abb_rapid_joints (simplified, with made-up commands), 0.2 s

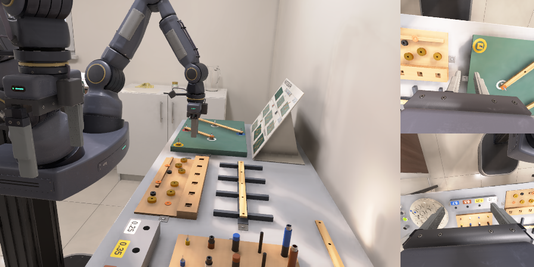R joints 16 -10 -15 113 -21 67 -25, 269 -421 255, 0 0 -100, 0 100 0, 110. L joints -6 28 -11 119 -27 35 20, 389 233 89, 0 0 -100, -2 100 0, 31. Torso joints 530. Base. Camera 538 -801 430, -12 94 -31, 99 13 4
T_ROB_R: MoveAbsJ [16.4,-9.6,-14.8,112.7,-21.3,67.3,-24.6], v10, fine, tool0;
T_ROB_R: g_MoveTo 110.0;
T_ROB_L: MoveAbsJ [-6.3,27.9,-11.4,119.0,-26.7,35.1,19.7], v10, fine, tool0;
T_ROB_L: g_MoveTo 31.0;
Set_torso [530.3];
Set_base [0.0,0.0,0.0];

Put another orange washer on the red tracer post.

T_ROB_R: MoveAbsJ [16.4,-9.6,-14.9,112.8,-21.2,67.1,-24.6], v10, fine, tool0;
T_ROB_L: MoveAbsJ [-15.4,28.9,-11.7,123.5,-27.2,33.0,29.8], v300, fine, tool0;
